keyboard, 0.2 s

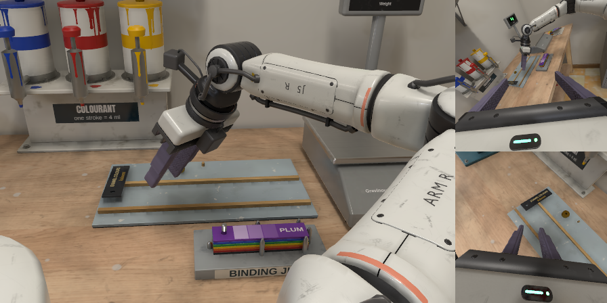R -106 358 639, -45 82 35, 65 4 76, 42. L -322 179 324, 68 38 63, 55 30 -78, 128. Camera 458, 0 44 90, 100 -1 0

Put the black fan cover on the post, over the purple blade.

R> a23 w17 e8 l1
